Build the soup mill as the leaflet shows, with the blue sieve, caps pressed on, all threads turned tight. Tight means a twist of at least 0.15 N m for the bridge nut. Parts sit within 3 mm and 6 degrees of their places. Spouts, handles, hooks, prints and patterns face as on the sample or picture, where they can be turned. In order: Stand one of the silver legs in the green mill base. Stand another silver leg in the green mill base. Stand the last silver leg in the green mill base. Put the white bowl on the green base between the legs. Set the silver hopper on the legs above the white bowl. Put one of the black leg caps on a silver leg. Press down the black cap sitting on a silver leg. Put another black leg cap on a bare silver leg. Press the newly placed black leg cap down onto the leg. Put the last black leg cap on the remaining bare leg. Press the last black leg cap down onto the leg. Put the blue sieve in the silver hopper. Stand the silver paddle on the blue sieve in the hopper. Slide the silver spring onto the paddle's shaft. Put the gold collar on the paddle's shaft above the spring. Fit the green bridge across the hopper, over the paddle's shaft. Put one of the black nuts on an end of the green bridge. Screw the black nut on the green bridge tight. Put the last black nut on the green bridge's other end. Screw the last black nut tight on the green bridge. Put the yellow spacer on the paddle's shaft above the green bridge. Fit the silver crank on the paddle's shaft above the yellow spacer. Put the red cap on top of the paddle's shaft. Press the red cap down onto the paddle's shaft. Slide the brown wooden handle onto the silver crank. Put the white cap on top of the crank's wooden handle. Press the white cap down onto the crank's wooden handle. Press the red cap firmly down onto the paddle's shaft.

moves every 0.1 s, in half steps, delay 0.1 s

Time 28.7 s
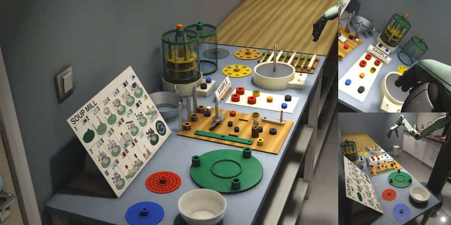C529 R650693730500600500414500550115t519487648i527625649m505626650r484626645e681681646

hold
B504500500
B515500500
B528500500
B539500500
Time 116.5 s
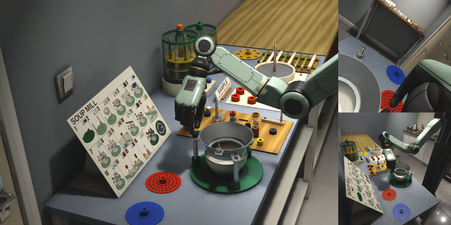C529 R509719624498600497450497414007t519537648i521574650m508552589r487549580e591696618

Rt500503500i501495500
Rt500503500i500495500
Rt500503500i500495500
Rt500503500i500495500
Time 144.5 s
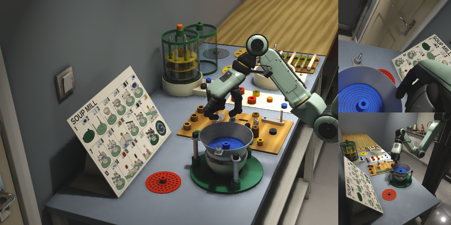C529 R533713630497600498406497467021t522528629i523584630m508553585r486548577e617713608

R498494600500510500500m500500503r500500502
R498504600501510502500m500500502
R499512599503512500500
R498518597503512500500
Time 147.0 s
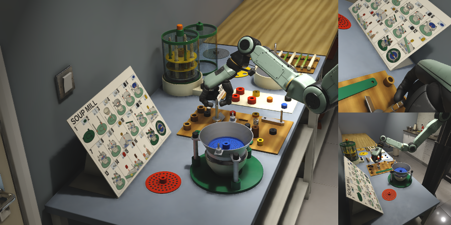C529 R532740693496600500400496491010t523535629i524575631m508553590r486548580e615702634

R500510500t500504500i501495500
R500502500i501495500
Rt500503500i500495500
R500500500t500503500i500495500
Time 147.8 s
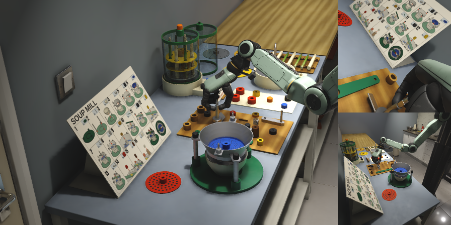C529 R532743693496600500400496491002t522539629i525567631m508553590r486548580e616703633

Rm500500496
R500492500t500506498i501494498m500500496r500500496
R500482500m500500496
R499466496m500500496r500500497
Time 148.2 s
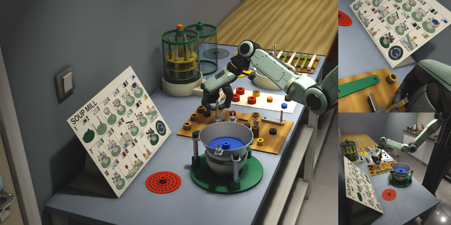C529 R532742693496600500400496491000t522540628i525566630m508552585r486548575e616703633

R500452486m500500496r500501497
R498444467500498500500
R494440440500494500500m500500496r500501497
R487440423500494500500
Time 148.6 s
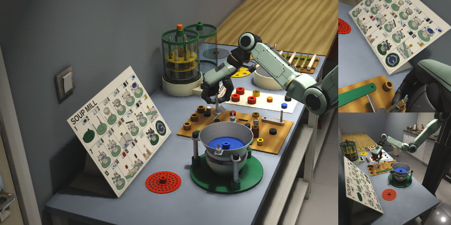C529 R532733689496600500401496491000t522540628i525566631m508552580r486549571e615703633

R480444416499494498500t501506498m500501497r500501497
R474450415499494498500
R470452416497494500500
R467454413497494500500m500501499r500502499
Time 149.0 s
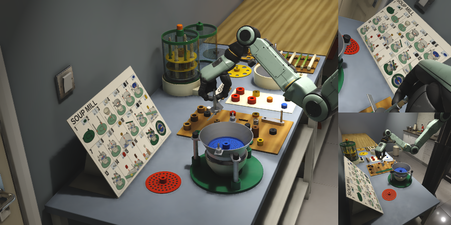C529 R528720671496600501401496486000t522540629i525566631m508553576r486550568e613705626

R466456414499494498500
R469458412500494500500
R475458410498494501500
R488462408497494500500
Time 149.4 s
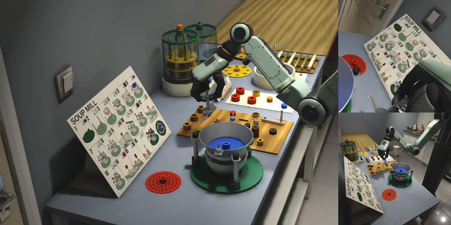C529 R520710652496600500402496482001t522540629i525566631m508554575r486552567e607705620

R503466407498494501500
R524476409498492501500
R546488413499492498500
R557506425499494498500
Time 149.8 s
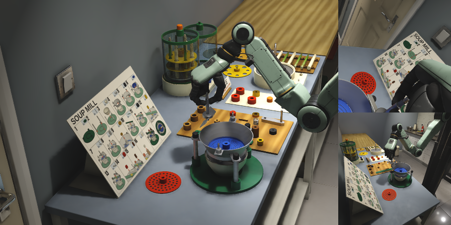C529 R521703631496600500403496477001t522540629i525566631m508554575r486552567e606707613

R557530439499494498500
R545546460
R525550480497496500500
R510538493
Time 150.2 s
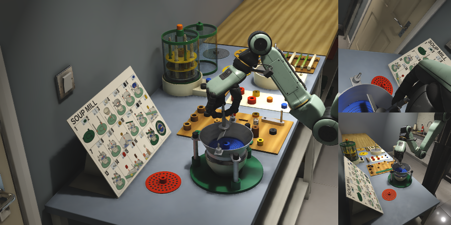C529 R532708617496600500404496473001t522540629i525566631m508554575r486552567e616714604

hold
hold
hold
R500500500
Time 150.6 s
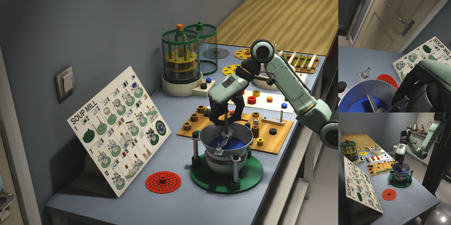C529 R533713616496600499404496472001t522540629i525566631m508554575r486552567e620715602

hold
R499504498497498502500
R499506498
R500506500497500502500
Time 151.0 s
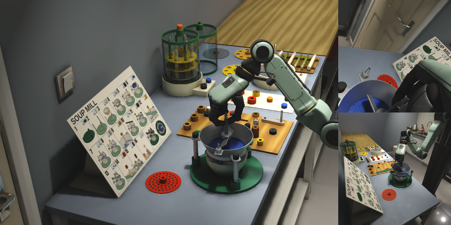C529 R533714616495600498404495472001t522540629i525566631m508554575r486552567e621716602

R500506500
R500508500
R500512500
R500516500
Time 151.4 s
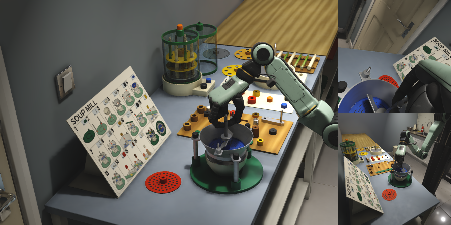C529 R533715616494600496404493472001t522540629i525566631m508554575r486552567e622716602

R502516499
R502514499
R500510500
hold
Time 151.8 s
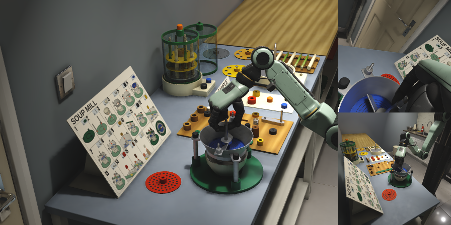C529 R533719616494600496404494472001t522540629i525566631m508554575r486552567e624717601

R500500500
hold
hold
R500500500500498500500t501503499i501497498
Rt500500499i500499500
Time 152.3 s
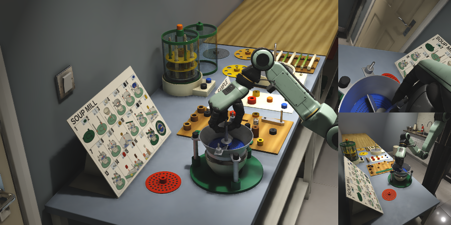C529 R533720616494600496404493472001t522540629i525566631m508554575r486552567e625717600

Rt500499500i500501500
R500496500
R500486500t500499500i500501500
R500472500t500499500i500501500
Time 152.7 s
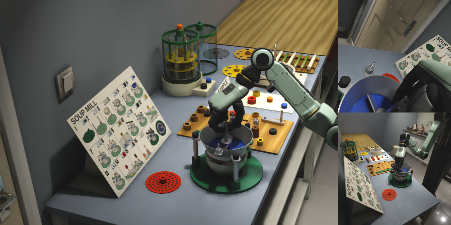C529 R533720616494600496405494471003t522539629i525567632m508554575r486552567e624717601

R500452500t500495500i499505499m500500501r500500501
R503440505500502500500t500492500i498511499m500499506r500498505
R516452533497508500500t500490500i498513499m500499507r500499506
R530474562496514498500t500491500i498512500m500500507r500499506
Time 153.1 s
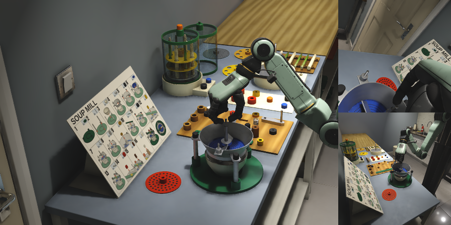C529 R533710616494600496404493472010t522534629i524572631m508554577r486551569e619715603

R539500583494518499500t500495500i499507500m500500507r500499506
R544518589494518499500t500499500m500500507r500499505
R544528589494518499500t500501500m500499505r500498505
R543532587494520499500t500502500
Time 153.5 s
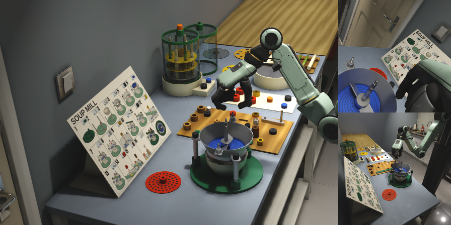C529 R542709633494600493402493484023t522526629i522584631m508553587r486550577e622715609

R543536587496520498500m500500501
R542540586496520498500
R542544586496520498500
R540546584496518498500
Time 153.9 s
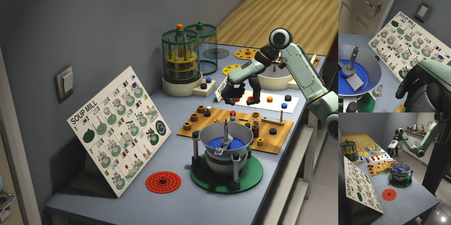C529 R551716652493599489400493500021t522528629i522584631m508553589r486548580e629716613

R539548583494518499500
R538550581494520499500
R539556578496520498500
R536562575496520498500
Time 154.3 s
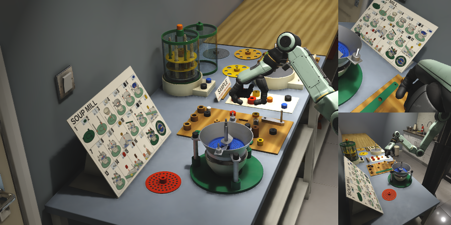C529 R560727671492598485401494514021t522528629i522584631m508553589r486548580e634716616

R532570566497520500500
R528574556497520500500
R518570539499516498500
R510558520499512498500
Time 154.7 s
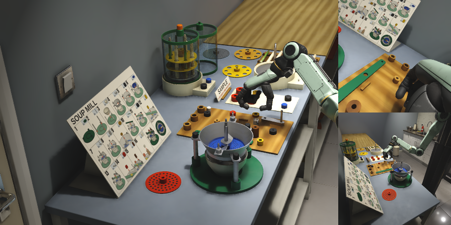C529 R568742685490598482405495530021t522528629i522584631m508553589r486548580e638716617

R502532506
hold
R499500498
hold
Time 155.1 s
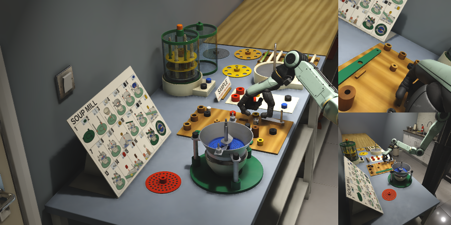C529 R569750688489598481406496535021t522528629i522584631m508553589r486548580e639716616

R500502500t500501500i500498500
R500512500t501505500i501495500
R500522500i501495500
R500526500t500504500i501495500
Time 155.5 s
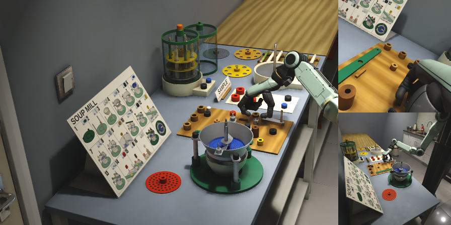C529 R569751688489598482406496535019t522529629i523582631m508553589r486548580e639717616

R500524500i501495500
R500518500t500501500i501495500
R500512500t500502500i500495500
R500506500t500503500i500495500
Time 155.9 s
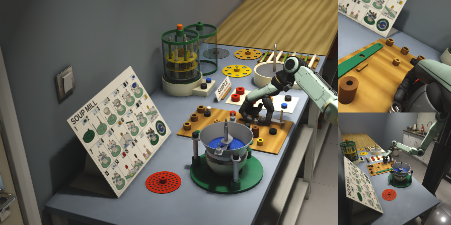C529 R569757688489598482406496534012t522533629i524576631m508553589r486548580e639717615

Rt500504500i500495500
Rt500504500i501495500
Rt500500499i500499499
Rt500502498i500497498m500500498r500500498
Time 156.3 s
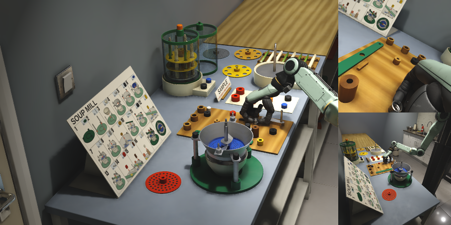C529 R569757688489598482406496535006t522536629i524571632m508553589r486548580e639717615

Rm500500496r500500496
Rt501504499i501496499
Rt500503499i501496498m500500496r500500496
R500498500m500500496r500500497
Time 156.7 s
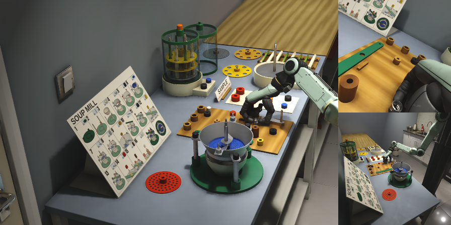C529 R569757688489598482406496535006t523537628i524571631m508553586r486548576e639717615

R500486500m500500496r500500497
R500472500m500500496r500501497
R497454492
R492438481m500500497r500501498
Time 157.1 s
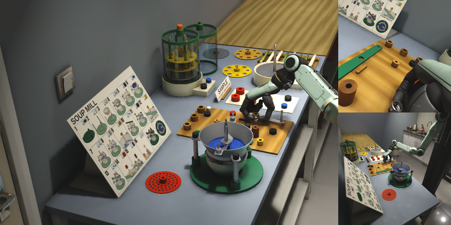C529 R569753688489598482406496535006t523537628i524571631m508553581r486549572e639717615

R480426462m500501498r500501498
R472420444
R468422432
R465428427
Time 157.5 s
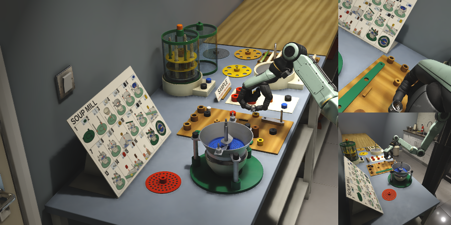C529 R565736678489598482406496535006t522537628i524571631m508554578r486550570e638717614

R461434422
R459440419
R458444417
R460446416
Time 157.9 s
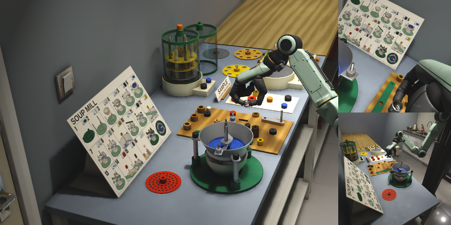C529 R556722661489598483406496535006t522537628i524571631m508554578r486550570e635718610

R458450414
R457452413
R456454411
R455458409
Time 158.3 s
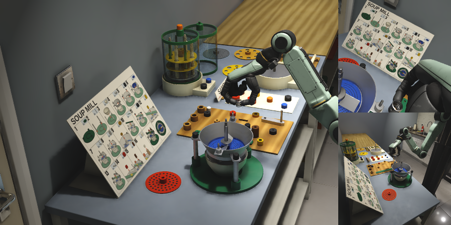C529 R546711641489598482406496535006t522537628i524571631m508554578r486550570e630717606

R456464411
R460470416500500500500
R467486433
R477500455
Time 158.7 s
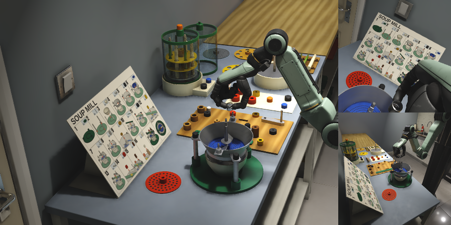C529 R537703622490598483406496535006t523537628i524571631m508554578r486550570e622716602

R489504478
hold
R501500502498500501500
hold
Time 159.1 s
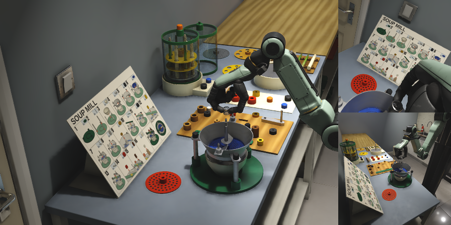C529 R534704618490598483406496535006t522537628i524571631m508554578r486550570e621716600

R500500497
R498502494
R496506491498500501500
R496508491
